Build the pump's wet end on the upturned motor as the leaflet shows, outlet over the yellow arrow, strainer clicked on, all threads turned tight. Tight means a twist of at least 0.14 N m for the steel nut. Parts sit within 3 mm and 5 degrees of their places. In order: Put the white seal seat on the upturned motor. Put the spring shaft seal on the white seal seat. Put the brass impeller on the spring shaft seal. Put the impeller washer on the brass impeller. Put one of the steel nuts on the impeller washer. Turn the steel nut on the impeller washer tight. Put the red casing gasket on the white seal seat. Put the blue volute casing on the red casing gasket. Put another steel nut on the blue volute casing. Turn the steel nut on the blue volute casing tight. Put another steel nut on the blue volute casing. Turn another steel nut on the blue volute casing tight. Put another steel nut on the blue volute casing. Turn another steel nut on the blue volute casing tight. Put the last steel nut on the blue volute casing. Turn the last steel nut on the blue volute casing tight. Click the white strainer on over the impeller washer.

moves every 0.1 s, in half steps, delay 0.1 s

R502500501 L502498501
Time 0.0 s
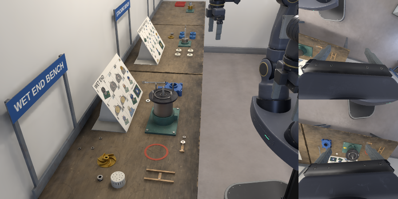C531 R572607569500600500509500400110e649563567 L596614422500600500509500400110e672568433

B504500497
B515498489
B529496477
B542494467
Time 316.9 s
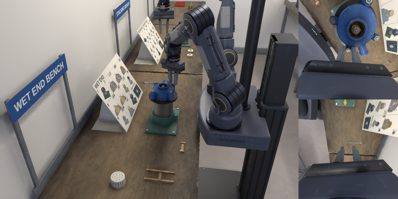C531 R516624635500600500400500503025e593567622 L525669567500600500417500556021e543570503

L503498497500378500500e534490518
L503498497500380500500
L503498500500382500500
L501500498500382500500
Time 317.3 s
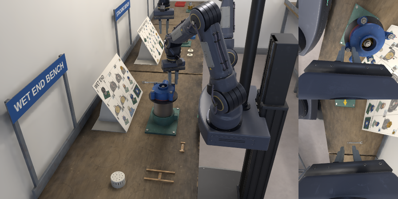C531 R516624635500600500400500503025e593567622 L525669567500600500404500472021e550568506

L501500498499382502500
L503500497499382502500
L501498498502382501500
L501498498502380501500
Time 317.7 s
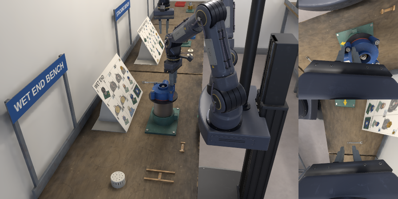C531 R516624635500600500400500503025e593567622 L525669567500600500459499409021e555567510

L503498497500378500500
L503500497500380500500
L501500498500378500500
L501500498502378501500e538500529
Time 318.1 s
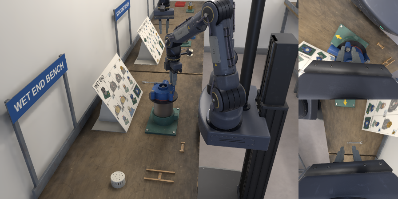C531 R516624635500600500400500503025e593567622 L525669567500600500543500410021e561566514

L501498498502382501500
L503498497500380500500
L503500497500390500479
L501500498500428500500
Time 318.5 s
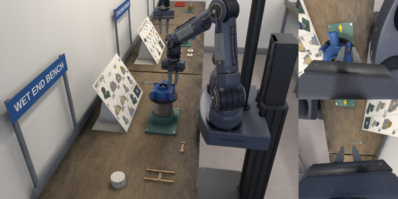C531 R516624635500600500400500503025e593567622 L525669567500600500597500475021e569566520

hold
hold
hold
hold
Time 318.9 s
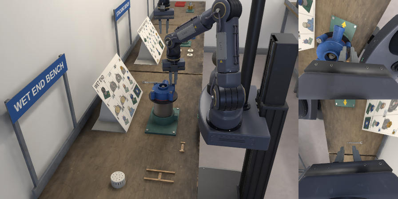C531 R516624635500600499400500503025e593567622 L525669567500600500600500507012e572567522

hold
hold
L500498497502546501500
L501498496502594501500
L501498496500614500500
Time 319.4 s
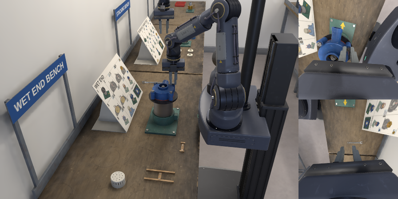C531 R516624636500600499400500503025e593567622 L525669567500600500599500485012e571567521

L503498497500614500500
L503498497500614500500
L503498497500614500500
L503498497500616500500
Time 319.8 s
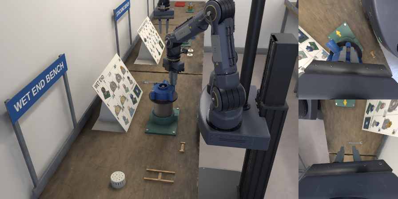C531 R516624635500600499400500503025e593567622 L525669567500600500555500417012e563566515

L503498497500618500500
L503498497500618500500
L501498496500616500500
L501498496498614499500
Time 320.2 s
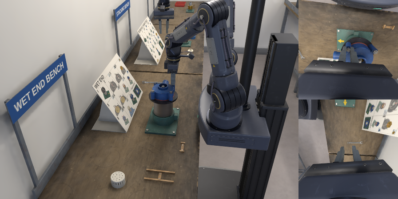C531 R516624635500600499400500503025e593567622 L525669567499600500473500404012e557566510

L501498496498614499500
L501498496500616500500e479506488
L501498496500618500500
L501498496499616502500
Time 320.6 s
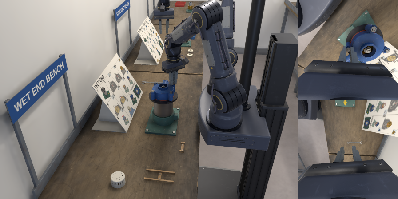C531 R516624635500600499400500503025e593567622 L525669567500600500410500456012e551567507

L501498496499614502500
L501498496500616500500
L501498496500616500500
L501498496499616502500
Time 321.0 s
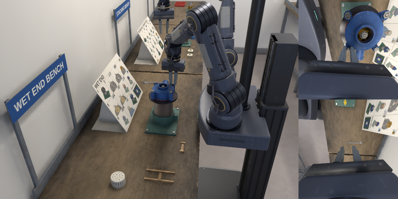C531 R516624635500600499400500503025e593567622 L525670567500600501407500537012e545569504

L501498496499618502500
L501498496499618502500
L501498498500466500500
hold
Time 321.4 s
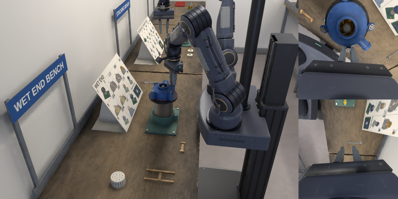C531 R516624635500600499400500503025e593567622 L525670567500600500458499591013e540571501

hold
hold
hold
L503498500501502498500
L503498500500508500500
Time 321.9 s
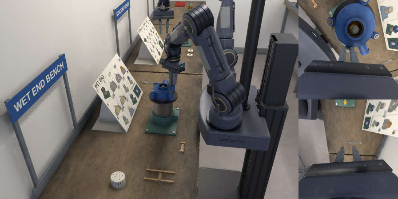C531 R516624635500600500400500503025e593567622 L525670567500600500428500570012e542570502

L503498500500512500500
L503498500502512501500
L503498500502510501500
hold
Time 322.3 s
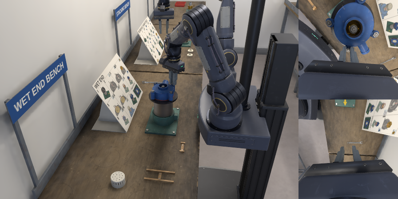C531 R516624635500600500400500503025e593567622 L525670567499600500433499574012e542570502

hold
L503498500501502498513
hold
hold
hold
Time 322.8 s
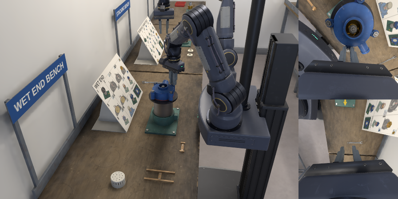C531 R516624635500600500400500503025e593567622 L525670567500600501434499575012e541570502

L503500497500502500500
hold
hold
hold
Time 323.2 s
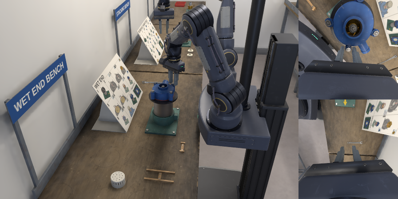C531 R516624635500600499400500503025e593567622 L525670567500600501434499575025e541570502

L500474497
L498450493500500500540
L489442475500500500540
L478448454500500500540
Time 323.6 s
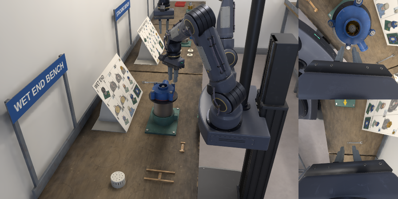C531 R516624635500600499400500503025e593567622 L524663566500600501434499575025e543569499

L462466427500500500540
L449482404500500500540
L442500388500500500527
L442514388
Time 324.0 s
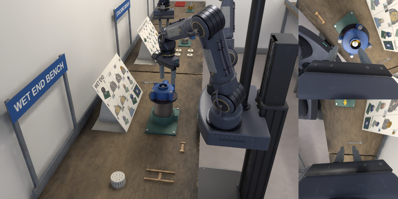C531 R516624635500600499400500503025e593567622 L515657550500600501435499576065e548568487

L439526385
L441532389497500500500
L443536393
L442542390
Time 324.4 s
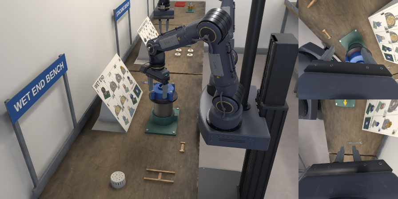C531 R516624635500600499400500503025e593567622 L503663527500600501435500576085e551568477

L444548392
L443550393
L443552396
L445556397
